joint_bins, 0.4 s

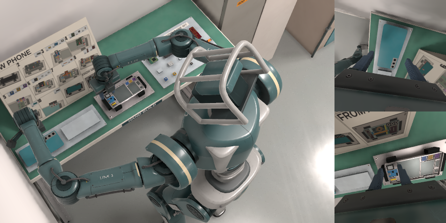R joints 83 -9 -92 55 -96 86 -106, 494 101 49, 0 -1 -100, -16 -99 1, 39. L joints 86 61 -91 77 -91 85 -84, 509 432 76, 0 0 -100, 99 -16 0, 88. Torso joints 414. Base. Camera -268 618 1725, 29 -34 -90, -71 -70 4

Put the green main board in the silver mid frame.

129 128 128 128 128 129 128 91 128 128 128 128 128 128 128 203 128 128 128 128
